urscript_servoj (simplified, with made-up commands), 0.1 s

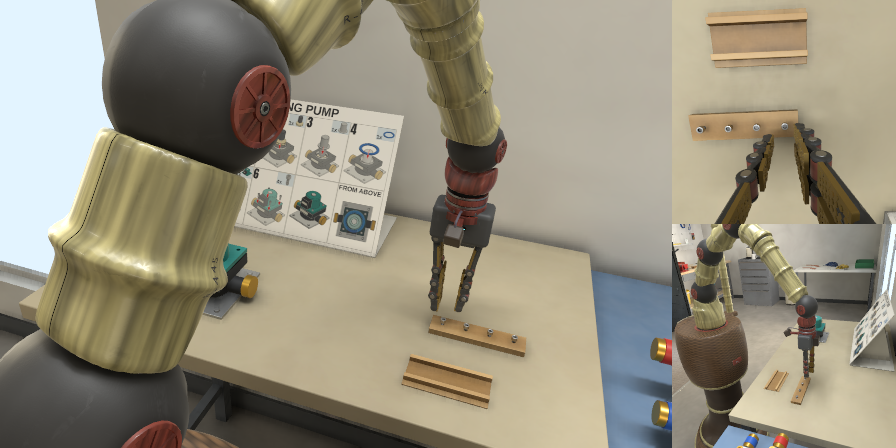R joints 1 31 21 87 0 40 -17, 656 -6 62, 0 0 -100, -27 96 0, 25. Torso joints 259. Base. Camera -78 -266 618, 72 49 -49, 58 -81 4
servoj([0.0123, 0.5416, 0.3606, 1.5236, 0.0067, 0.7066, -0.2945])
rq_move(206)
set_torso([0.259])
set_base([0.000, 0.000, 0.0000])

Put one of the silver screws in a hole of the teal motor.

servoj([0.0121, 0.5526, 0.3788, 1.5313, 0.0074, 0.6692, -0.2949])
rq_move(217)
